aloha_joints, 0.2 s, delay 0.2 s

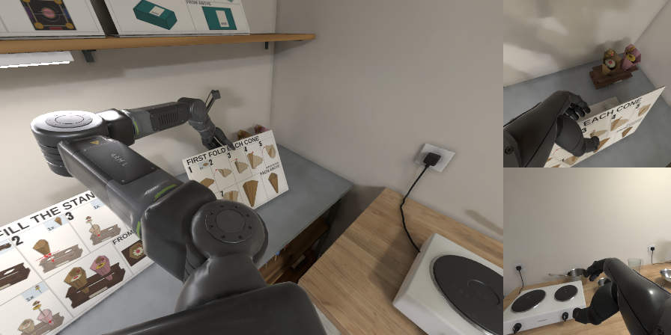R joints 85 108 -78 123 140 -25 1, 380 -337 396, 35 74 -58, 90 -10 41, 63, tips 15 8 125, 24 85 125, 6 85 125, -10 41 66, -22 39 60. L joints 75 139 -87 93 104 -52 78, 89 741 256, 66 -21 -72, 24 -85 47, 48, tips 15 -15 124, 21 -78 126, 4 -78 125, -13 -79 122, -27 -81 109. Torso joints 380. Base. Head 75 36. Camera 9 85 638, 20 78 -59, 97 -25 0
[1.314, 2.421, -1.516, 1.617, 1.809, -0.911, 1.362, 0.50, 0.015, -0.015, 0.124, 0.021, -0.078, 0.126, 0.004, -0.078, 0.125, -0.013, -0.079, 0.122, -0.027, -0.081, 0.109, 1.484, 1.882, -1.353, 2.140, 2.438, -0.436, 0.015, 0.65, 0.015, 0.008, 0.125, 0.024, 0.085, 0.125, 0.006, 0.085, 0.125, -0.010, 0.041, 0.066, -0.022, 0.039, 0.060, 0.380, 0.000, 0.000, 0.000, 1.316, 0.634]

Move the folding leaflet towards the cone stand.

[1.310, 2.465, -1.438, 1.550, 1.877, -1.013, 1.256, 0.52, 0.015, -0.014, 0.124, 0.021, -0.079, 0.125, 0.004, -0.079, 0.125, -0.013, -0.080, 0.122, -0.027, -0.081, 0.109, 1.484, 1.882, -1.353, 2.140, 2.437, -0.436, 0.015, 0.65, 0.016, 0.007, 0.125, 0.024, 0.085, 0.125, 0.006, 0.086, 0.125, -0.010, 0.041, 0.066, -0.021, 0.039, 0.059, 0.380, 0.000, 0.000, 0.000, 1.316, 0.634]
